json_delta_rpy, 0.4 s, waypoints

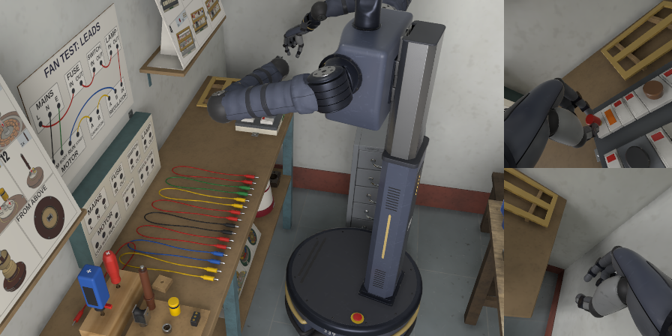R 464 -447 912, 1 0 -100, 100 -7 1, 12, tips 15 28 125, 15 66 125, 6 44 74, -10 40 66, -21 39 60. L 463 -41 882, 7 -2 -100, -97 -21 -7, 5, tips 15 -32 124, 16 -60 125, 7 -45 63, -10 -43 56, -22 -41 51. Base. Camera -339 1420 1947, 37 -69 -63, -89 -45 -3

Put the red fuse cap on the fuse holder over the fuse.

{"right": {"position": {"x": -0.6, "y": -0.8, "z": -0.5}, "rotation": {"roll": 0.0, "pitch": -0.2, "yaw": 0.0}, "thumb": {"thumb_x": -0.1, "thumb_y": 0.1, "thumb_z": 0.0}, "index": {"index_x": -0.4, "index_y": -0.1, "index_z": -0.2}, "middle": {"middle_x": -0.5, "middle_y": 0.2, "middle_z": 0.0}, "ring": {"ring_x": 0.1, "ring_y": 0.0, "ring_z": 0.4}, "little": {"little_x": 0.4, "little_y": 0.2, "little_z": -0.4}}, "left": {"position": {"x": 0.8, "y": 0.2, "z": -6.0}, "grip": 0.00, "thumb": {"thumb_x": 1.7, "thumb_y": -11.0, "thumb_z": -3.1}, "index": {"index_x": 1.4, "index_y": 10.5, "index_z": -3.3}, "middle": {"middle_x": -0.1, "middle_y": -0.2, "middle_z": 0.6}, "ring": {"ring_x": -0.1, "ring_y": -0.2, "ring_z": -0.3}, "little": {"little_x": 0.4, "little_y": 0.2, "little_z": 0.5}}}
